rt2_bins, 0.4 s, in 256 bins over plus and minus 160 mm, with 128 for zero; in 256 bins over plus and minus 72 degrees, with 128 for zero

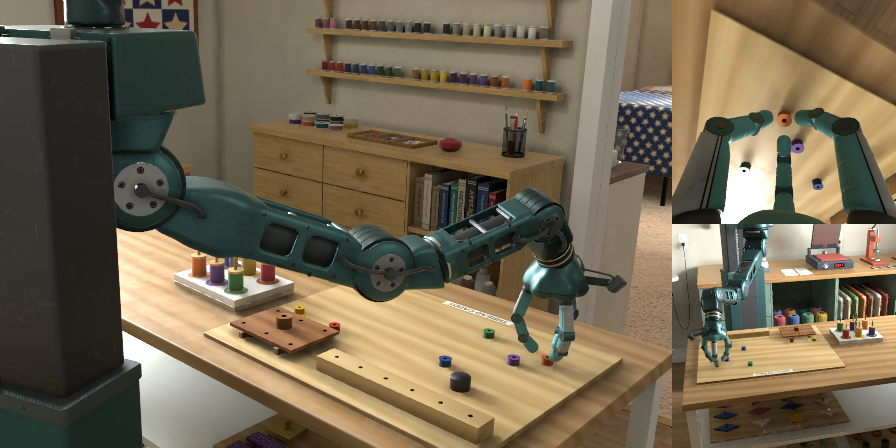R 561 -426 880, 0 0 -100, -91 42 0, 31, tips 0 -24 152, 20 12 152, -20 12 152. Base. Camera -633 -582 1404, 88 39 -27, 42 -91 2

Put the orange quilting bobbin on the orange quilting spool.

0 128 128 117 128 128 128 211 128 131 128 126 127 128 131 127 128 128 128 128
